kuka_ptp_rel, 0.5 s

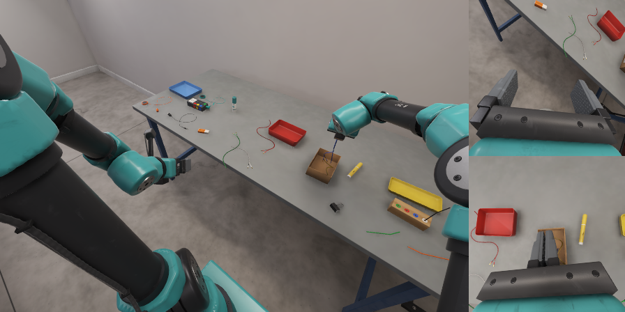R joints -25 54 68 124 -32 51, 777 109 1011, 69 9 -72, 14 -99 1, 2. L joints 66 -12 147 112 27 38, 253 484 1010, 70 31 -64, 50 -86 13, 94. Camera 33 50 1503, 55 44 -72, 62 -78 0

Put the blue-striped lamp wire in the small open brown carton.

R: PTP_REL {A1 -1.25, A2 -1.89, A3 11.42, A4 -15.28, A5 3.45, A6 18.39}
R: GRIP(5.6)
